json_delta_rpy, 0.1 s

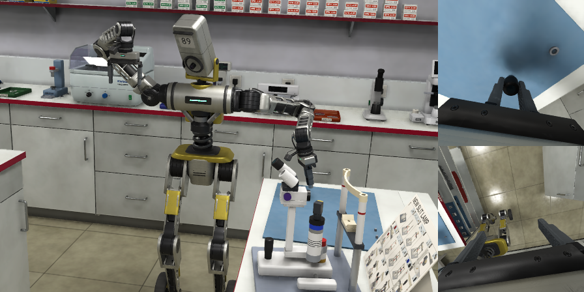R 301 -269 483, 0 0 -100, 0 -100 0, 110. L 164 512 80, -3 24 -97, -95 -30 -4, 29. Base. Camera 2361 431 846, -95 -14 -28, -16 99 4

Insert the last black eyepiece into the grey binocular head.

{"left": {"grip": 0.00}, "base": {"forward": 3.0, "left": 0.0, "turn_left": 0.0}}
